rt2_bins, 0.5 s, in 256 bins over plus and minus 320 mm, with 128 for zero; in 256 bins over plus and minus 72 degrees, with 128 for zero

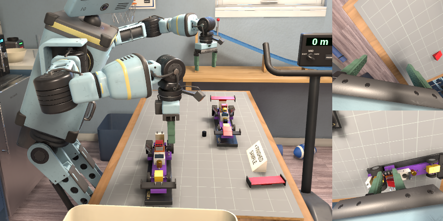R 385 -510 105, 1 1 -100, -4 -100 -1, 28. L 604 260 143, 0 0 -100, -80 -59 0, 110. Base. Camera 334 -1452 528, 4 94 -34, 100 -4 -1

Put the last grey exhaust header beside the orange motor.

0 127 127 124 128 128 128 204 128 128 128 128 128 128 1 128 128 128
